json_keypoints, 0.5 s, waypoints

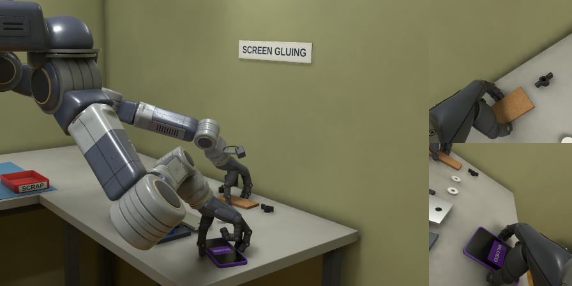R 423 -247 13, 1 0 -100, 95 -30 1, 75, tips 14 0 124, 24 88 125, 6 92 125, -10 40 66, -21 39 60. L 695 19 15, 1 0 -100, -99 -13 -1, 54, tips 15 -10 124, 23 -79 125, 7 -79 126, -10 -40 66, -22 -39 59. Base. Camera -306 -1133 500, 61 77 -20, 79 -62 2
{"right": {"points": [421.4, -246.7, 133.3, 377.5, -232.3, 12.8, 468.3, -261.3, 13.9], "thumb": [14.2, -0.3, 123.8], "index": [23.6, 88.1, 125.2], "middle": [6.2, 91.9, 124.6], "ring": [-9.7, 40.2, 65.9], "little": [-21.3, 38.6, 59.9]}, "left": {"points": [694.0, 18.8, 134.6, 658.6, 14.0, 14.3, 731.5, 23.6, 14.9], "thumb": [14.8, -10.4, 124.5], "index": [23.3, -79.0, 125.4], "middle": [6.7, -78.9, 125.5], "ring": [-9.7, -39.9, 65.6], "little": [-21.5, -38.9, 58.9]}, "base": [0.0, 0.0, 0.000]}

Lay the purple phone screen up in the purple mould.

{"right": {"points": [421.2, -246.9, 128.7, 384.6, -234.9, 8.4, 460.0, -259.2, 9.1], "thumb": [15.2, 9.0, 124.9], "index": [23.6, 84.2, 125.7], "middle": [6.2, 88.1, 125.2], "ring": [-9.8, 40.3, 65.3], "little": [-21.3, 39.1, 58.4]}, "left": {"points": [694.9, 18.0, 133.6, 667.6, 14.6, 13.3, 724.0, 22.1, 13.8], "thumb": [15.8, -24.0, 123.4], "index": [23.4, -72.5, 124.6], "middle": [5.6, -72.2, 124.4], "ring": [-9.6, -39.8, 59.9], "little": [-20.0, -39.9, 54.1]}, "base": [-0.1, 0.1, 0.000]}
